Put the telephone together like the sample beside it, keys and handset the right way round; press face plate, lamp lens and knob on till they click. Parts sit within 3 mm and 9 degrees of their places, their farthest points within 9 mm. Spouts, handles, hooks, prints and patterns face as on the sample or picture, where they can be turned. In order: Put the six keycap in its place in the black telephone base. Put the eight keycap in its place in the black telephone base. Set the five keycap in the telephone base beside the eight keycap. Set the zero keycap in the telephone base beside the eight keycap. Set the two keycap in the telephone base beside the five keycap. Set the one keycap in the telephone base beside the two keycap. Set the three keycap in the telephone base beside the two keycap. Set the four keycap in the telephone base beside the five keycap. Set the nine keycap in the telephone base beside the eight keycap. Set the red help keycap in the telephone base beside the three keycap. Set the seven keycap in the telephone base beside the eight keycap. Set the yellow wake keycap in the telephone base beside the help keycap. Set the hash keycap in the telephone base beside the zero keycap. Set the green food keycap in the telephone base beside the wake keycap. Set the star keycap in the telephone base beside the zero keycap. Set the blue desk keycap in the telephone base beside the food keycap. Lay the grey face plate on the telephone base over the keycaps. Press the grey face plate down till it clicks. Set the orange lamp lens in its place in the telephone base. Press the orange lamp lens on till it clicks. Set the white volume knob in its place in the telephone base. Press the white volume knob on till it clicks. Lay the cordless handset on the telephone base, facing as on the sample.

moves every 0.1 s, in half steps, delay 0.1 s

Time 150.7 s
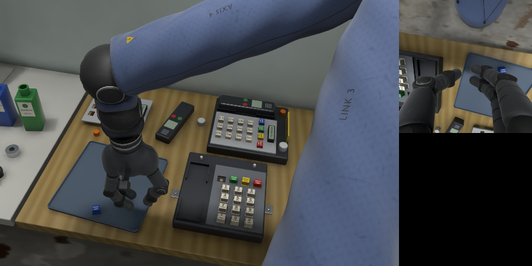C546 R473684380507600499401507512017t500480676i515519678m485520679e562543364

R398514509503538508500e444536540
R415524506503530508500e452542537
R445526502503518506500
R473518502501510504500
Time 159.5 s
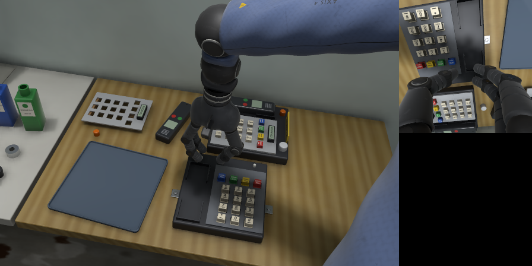C546 R517680411500600500407500536032t500472676i515527678m485527678e592547347

Rt500475500i500526500m500526500
R497496500t500473500i500528500m500528500
R497502500t500473500i500529499m500528500
R497504500t500471500i500528499m500527499
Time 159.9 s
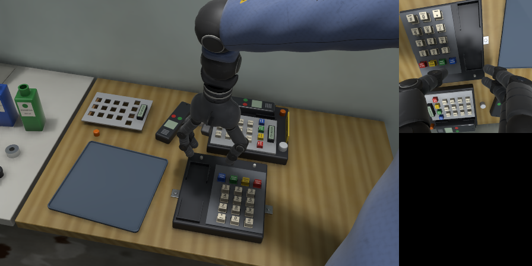C546 R517678410500600500407500536084t500446677i515553679m485553679e592546346

Rt500479500i500522499m500522499
R499498499t500487500
Rt500495500
hold
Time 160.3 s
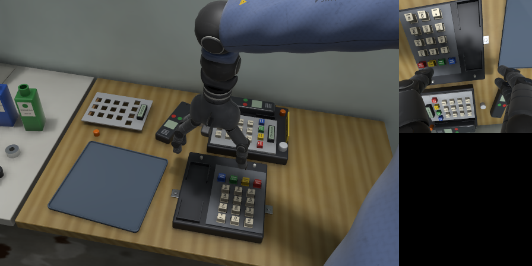C546 R517679411500600500407500536142t500417677i515582678m485581678e592546347

hold
hold
R497492497
R497486497
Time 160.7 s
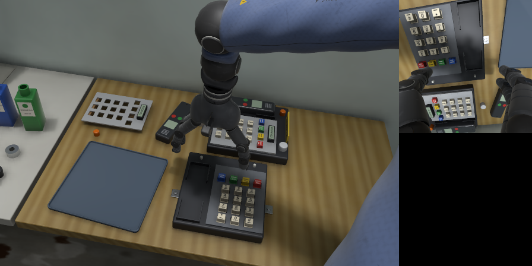C546 R517679411500600500407500536145t500415677i515583678m485583678e592546347

R499482499
R497482500
R497494500
R499510499
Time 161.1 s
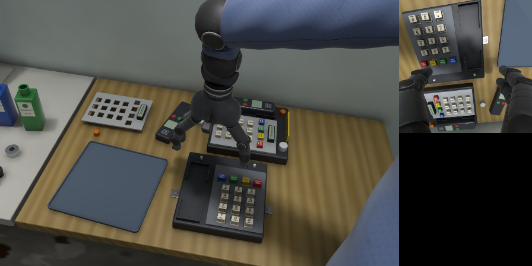C546 R517676411500600500407500536145t500415677i515583678m485583678e592545346

R499516499
R497510497
R497504497
hold
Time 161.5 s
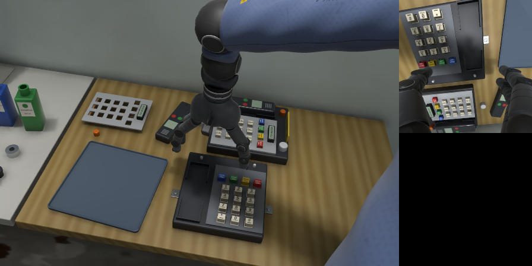C546 R517679411500600499407500536145t500415677i515583678m485583678e592546347

hold
hold
B502504500
B508514500
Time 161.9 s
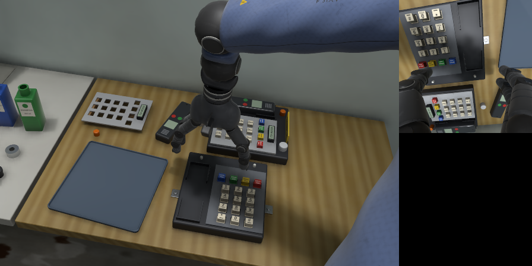C546 R517679411500600500407500536145t500415677i515583678m485583678e592547347

B513523500
B515526500
B511519500
hold
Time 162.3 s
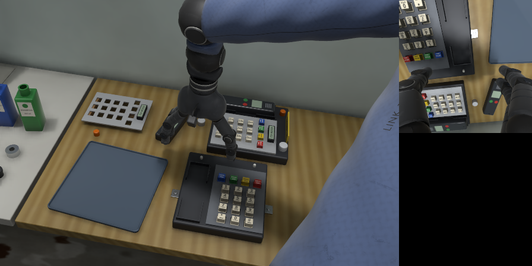C546 R508679419501600499407501536145t500415677i515583678m485583678e585547354

hold
hold
hold
R492500506
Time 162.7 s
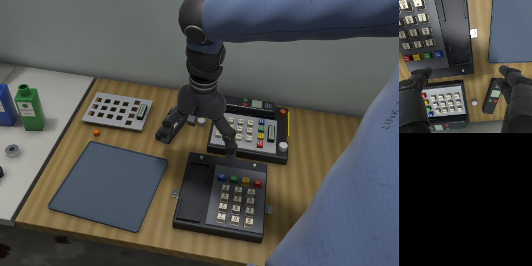C546 R509679418500600500407500536145t500415677i515583678m485583678e584547355

hold
hold
hold
hold
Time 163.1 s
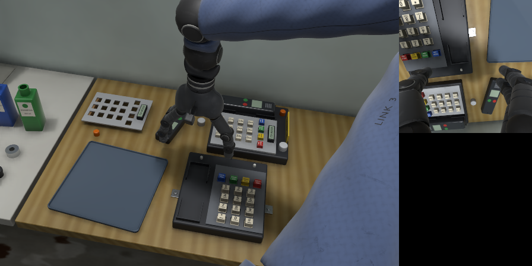C546 R508679419500600500407500536145t500415677i515583678m485583678e584547355

hold
R497494500
R497490500
R494488500500502500500
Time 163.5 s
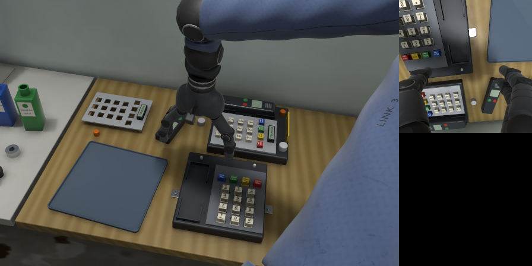C546 R509679419500600500407500536145t500415677i515583678m485583678e584546355

R490488504500506500500
R472492523500518500500
R449496540500532500500
R426500561501548499500e437520558
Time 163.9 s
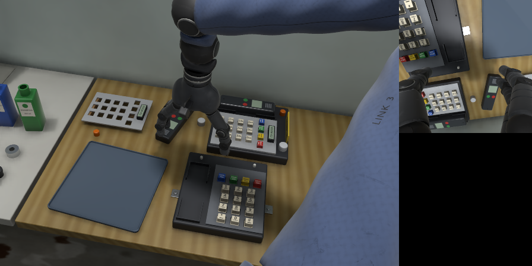C546 R505677422500600500411500545145t500415677i515583678m485583678e582546357

R412500576501560499500e423524567
R403498581503564500500e417532570
R403498581503566500500e416536566
R403498581503566500500e410538563
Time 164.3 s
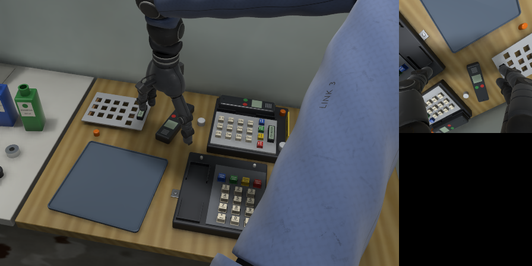C546 R486677439500600500439500579145t500415677i515583678m485583678e565551370

R403500581503566500500e404540560
R402506583503566500500e400548559
R404518583504564499500e399556555
R413540574504558499500e403566550
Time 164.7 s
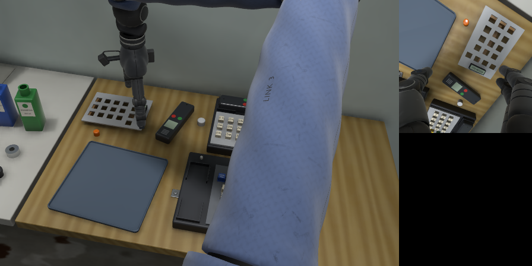C546 R465679457500600499484501599145t500415677i515583678m485583678e544559383

R427554560506550500500e415570543
R452546540504532501500e445552527
R476528521503516500500e470536516
R493510507503506500500e490520507
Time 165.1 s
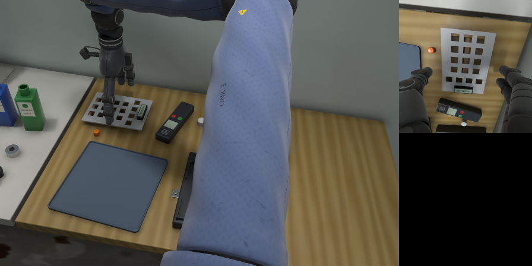C546 R452689469501600500516500599145t500415677i515583678m485583678e525571392

hold
hold
hold
R499510496t500501500i500499500m500499500
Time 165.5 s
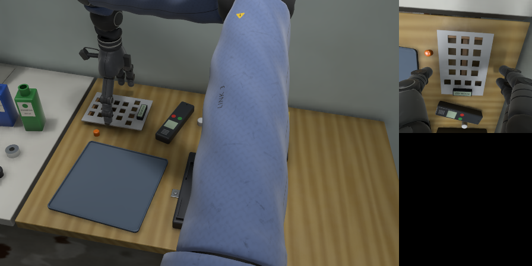C546 R451689469501600501517499598145t500415677i515583678m485583678e524573393

R497522494
R497528494
R499526496
R499520496
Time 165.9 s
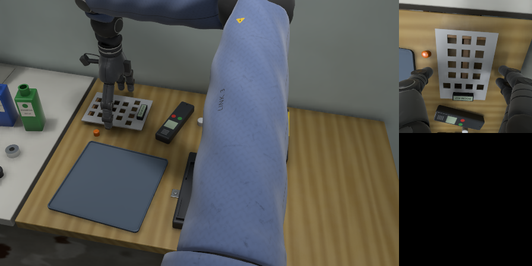C546 R451695468501600501517499598143t500416677i515582678m485582678e525576394

R499514496
R499512499
R499510499t500503500i500496500m500496500
Rt500504500i500495500m500495500
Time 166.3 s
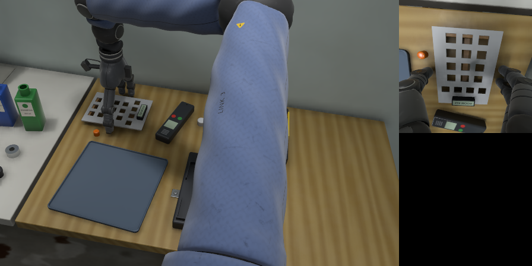C546 R451698468501600501517499598143t500416677i515582678m485582678e525579394

Ri500495500m500495500
Rt500503500i500495500m500495500
Rt500502500i500495500m500495500
Rt500502500i500495500m500495500
Rt500503500i500495500m500495500
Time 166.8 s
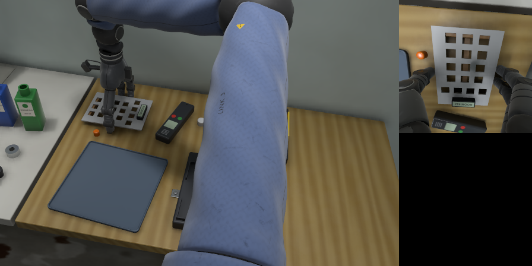C546 R451699468501600501517499598130t500421677i515574678m485574678e525579394

Rt500502500i500495500m500495500
Ri500499500m500498500
Rt500506501i500497501m500496501
Rt500511502i500494501m500494501
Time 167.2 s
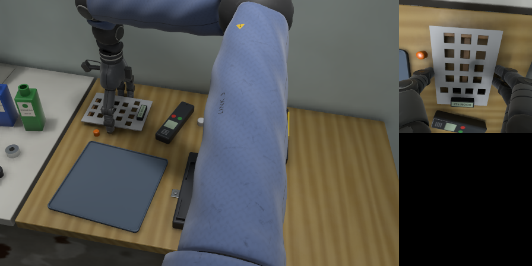C546 R451699468501600501517499598127t500422677i515572678m485571678e525579394

Rt500512502i500493501m500493501
Rt500513502i500490501m500490501
hold
R499496499
R499488499
R499478499
R497456497e494474494
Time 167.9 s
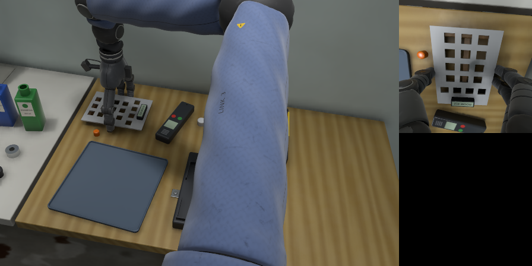C546 R452697468501600501517499598125t500423677i515571678m485571678e526579394

R500436494500498500500e497462492
R511430486500492500500e514456486
R528442471500484500500
R548462454500474500500
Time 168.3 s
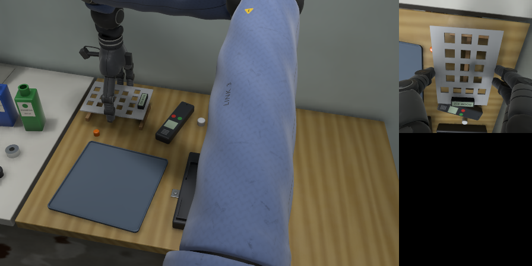C546 R453685466500600502513498599125t500423677i515571678m485571678e528570392

R563482439499466499500
R570494432499462499500e580472467
R573498429499460499500
R572496427497460500500
